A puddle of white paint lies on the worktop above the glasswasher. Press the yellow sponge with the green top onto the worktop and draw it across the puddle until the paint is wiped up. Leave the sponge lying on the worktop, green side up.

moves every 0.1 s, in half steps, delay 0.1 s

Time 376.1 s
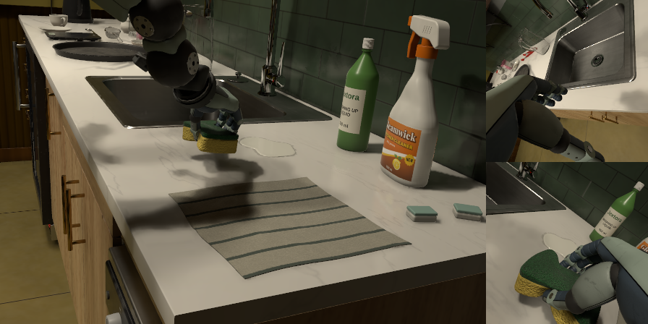C520 R495560468495591542581479555033t514515605i517561606m503561605r490561603e425481413 L408507483500600501466501406081t513510603i518411604m503411605r489410602e341464422

R577492568500532500500t499506499m501498500
R578496567500534497500i500497500r500498499
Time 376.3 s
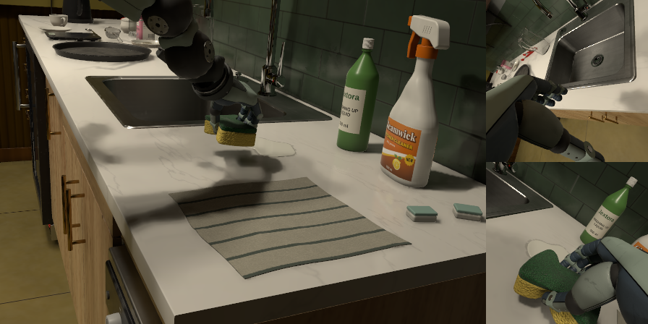C520 R504559475499591542587480545035t513514605i517562605m503561606r489561602e428485415 L408507483500600501466501406081t513510603i518411604m503411605r489410602e341464422

R577500565500534497500r500499500
R570506561501530499500m500498499
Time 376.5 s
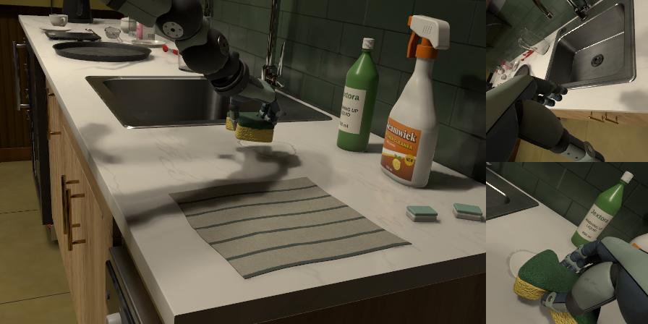C520 R511559481504591542591479536036t513513605i517563606m504561606r489562602e432491416 L409507483500600501466501406081t513510603i518411604m503411605r489410602e341464422

R566510556500528500500t499508499r500499500
R557514549500522500500
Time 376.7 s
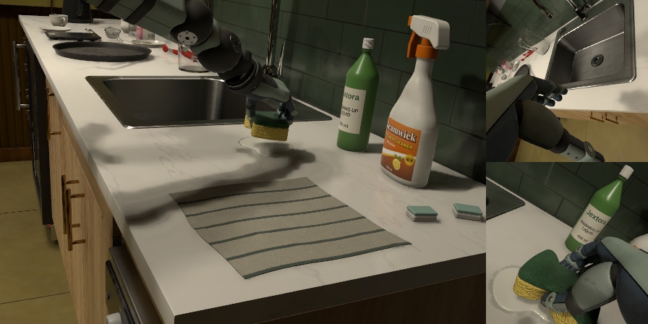C520 R520561488509591541595480525036t513513605i517563606m503562606r489563603e438499417 L408507483500600501466501406081t513510603i518411604m503411605r489410602e341464422

R542518535501514499500
R526516520501508499500t500508499
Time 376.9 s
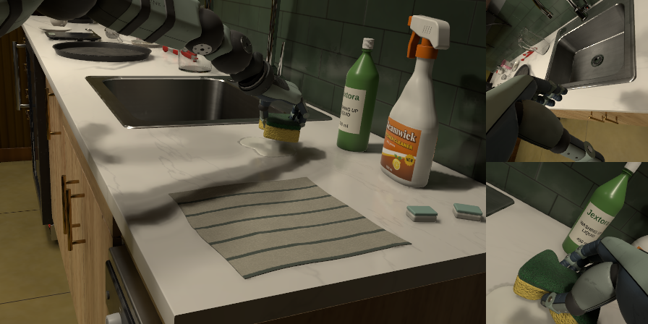C520 R524564492510591540596480521037t513513605i517563606m503562606r489563603e444509416 L409507483500600501466501406081t513510603i518411604m503411605r489410602e341464422

R509504508i500497499
hold
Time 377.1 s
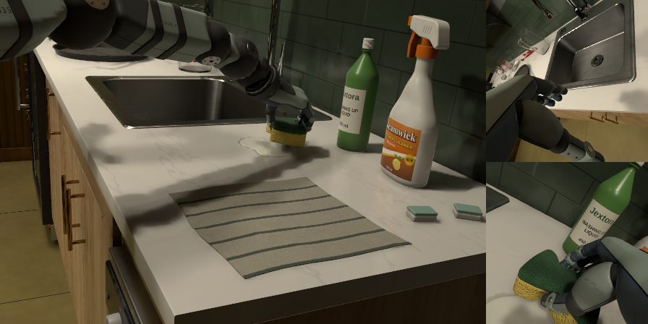C520 R526564493511591540596480520037t513513605i517563606m503562606r489563603e447514415 L409507483500600501466501406081t513510603i518411604m503411605r489410602e341463422

hold
R493498495 L496500498
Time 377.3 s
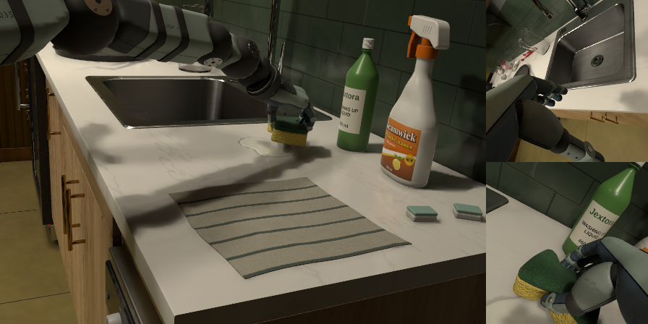C520 R525564493511591541596479520037t513513605i517563605m503562606r489563603e447514415 L408507483500600501466501406081t513510603i518411604m503411605r489410602e341463422

hold
hold
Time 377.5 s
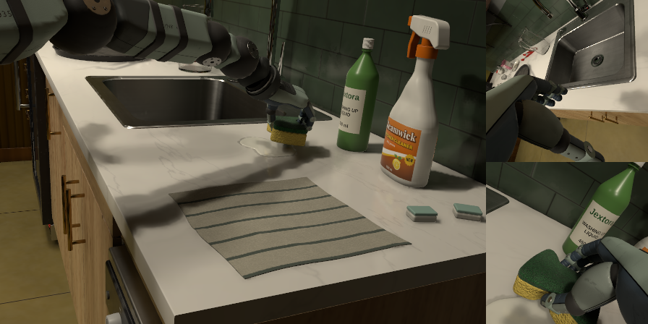C520 R525564493511591541596479520037t513513605i517563605m503562606r489563603e447514415 L409507483500600501466501406081t513510603i518411604m503411605r489410602e341464422

hold
hold
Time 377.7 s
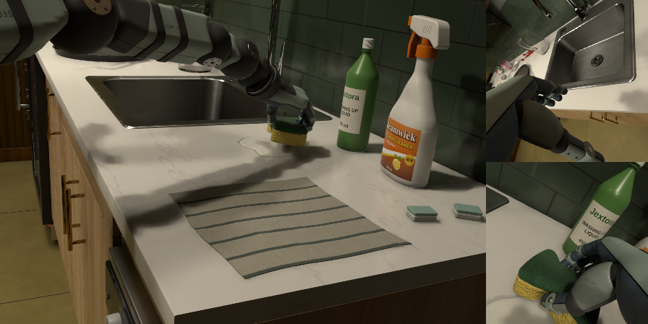C520 R525564493511591541596479520037t513513605i517563605m503562606r489563603e447514415 L409507483500600501466501406081t513510603i518411604m503411605r489410602e341464422

R492496494
R490496495
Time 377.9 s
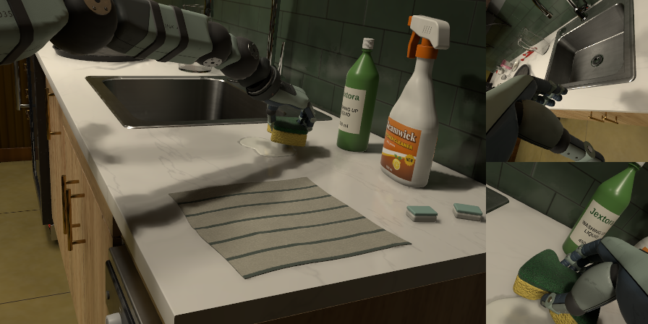C520 R525564492511591541596479520037t513513605i517563605m503562606r489563603e447514415 L409507483500600501466501406081t513510603i518411604m503411605r489410602e341464422

hold
hold
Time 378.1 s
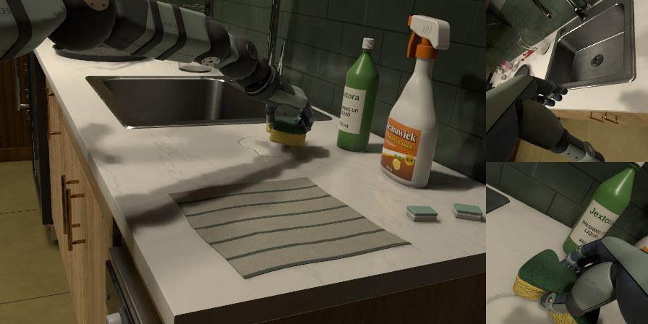C520 R525564493511591541596479520037t513513605i517563605m503562606r489563603e446513415 L409507483500600501466501406081t513510603i518411604m503411605r489410602e341464422

hold
R496510496
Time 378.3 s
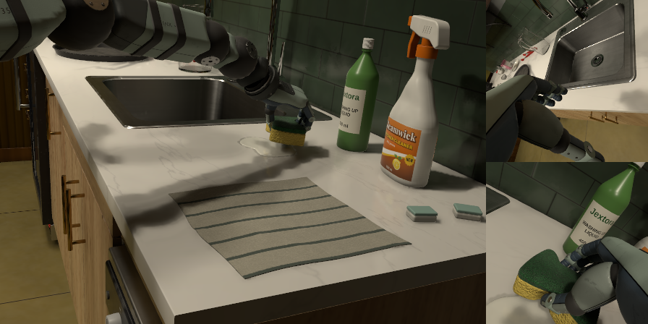C520 R525564493511591541596479520037t513513605i517563605m503562606r489563603e446513415 L409507483500600501466501406081t513510603i518411604m503411605r489410602e341464422

R496522496
R496528496
